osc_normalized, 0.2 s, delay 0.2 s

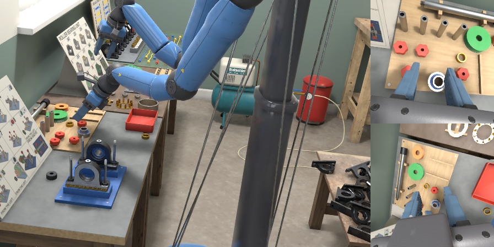R 459 -392 279, 33 -15 -93, -92 -28 -28, 40. L 524 -208 101, 57 -20 -80, -23 -97 7, 45. Base. Camera 354 1441 832, -12 -90 -41, -99 9 9

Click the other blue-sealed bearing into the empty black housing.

[0.002, 0.002, -0.001, 0.000, 0.000, 0.000, 0.14, -0.010, -0.022, -0.035, 0.020, -0.021, -0.045, 0.05, 0.000, 0.000, 0.000]
